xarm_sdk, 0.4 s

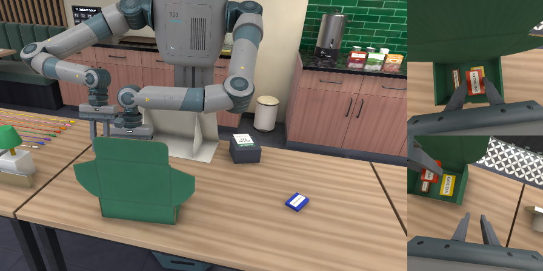R 470 -281 150, 25 1 -97, 6 -100 1, 32. L 585 -115 141, 21 3 -98, 6 -100 -1, 47. Base. Camera 1335 181 724, -87 -7 -48, -11 99 4
right.set_servo_cartesian([470.1, -280.5, 150.4, 179.6, -14.7, 3.7])
right.set_gripper_position(213)
left.set_servo_cartesian([585.2, -114.8, 141.1, -179.2, -12.1, 3.3])
left.set_gripper_position(312)
base.move(0.0, 0.0, 0.0)

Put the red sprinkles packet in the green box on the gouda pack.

right.set_servo_cartesian([470.2, -279.4, 150.8, 179.6, -14.7, 3.8])
left.set_servo_cartesian([586.9, -126.9, 44.8, -179.8, -12.1, 3.0])
left.set_gripper_position(304)
